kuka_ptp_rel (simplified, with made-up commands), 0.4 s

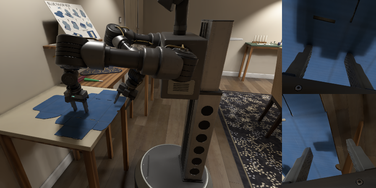R joints 104 -24 -110 127 -83 -22 160, 353 40 776, 45 6 -89, -89 15 -44, 62. L joints 101 18 -115 89 -59 15 63, 561 116 777, -2 -17 -98, 99 -17 1, 59. Torso joints 590. Base. Camera 172 867 1242, 7 -90 -43, -100 -8 1

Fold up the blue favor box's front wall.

R: PTP_REL {A1 1.28, A2 0.81, A3 -1.59, A4 -0.26, A5 2.71, A6 -0.70, A7 -1.77}
L: PTP_REL {A1 -0.46, A2 -0.07, A3 -0.15, A4 -0.12, A5 0.26, A6 -0.36, A7 -0.09}
L: GRIP(60.2)
